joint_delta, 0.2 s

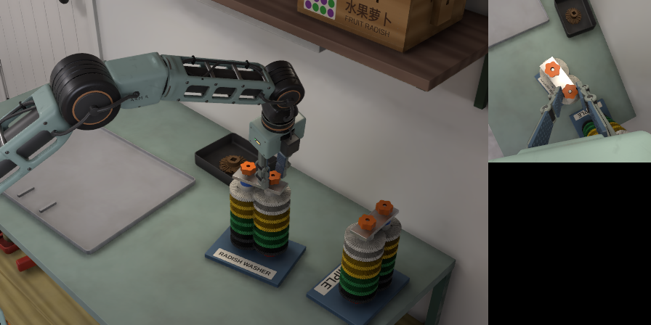R joints 25 51 8 57 12 66 -108, 689 -166 238, 21 24 -95, 97 -15 18, 34. Torso joints 424. Base. Camera -165 -939 1116, 57 57 -59, 71 -70 0

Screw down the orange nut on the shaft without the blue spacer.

R461470437550539453679497 B500500500
